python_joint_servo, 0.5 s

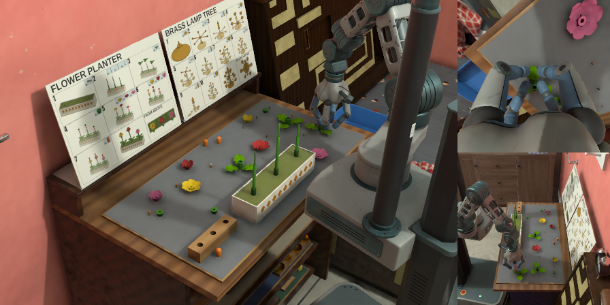R joints 75 -60 27 121 0 31 -39, 424 -243 64, 0 0 -100, 91 42 0, 26, tips 0 -22 158, 22 0 158, 0 22 158, -22 0 157. Torso joints 584. Camera -588 1130 1089, 61 -56 -57, -67 -74 1
arm.servo_j([1.308, -1.054, 0.479, 2.118, -0.004, 0.548, -0.686])
arm.gripper.move(0.026)
arm.move_thumb(0.000, -0.022, 0.158)
arm.move_index(0.022, 0.000, 0.158)
arm.move_middle(0.000, 0.022, 0.158)
arm.move_ring(-0.022, 0.000, 0.157)
torso.move(0.584)

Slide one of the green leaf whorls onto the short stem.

arm.servo_j([1.285, -1.023, 0.509, 2.048, -0.003, 0.587, -0.755])
arm.move_index(0.023, 0.000, 0.157)
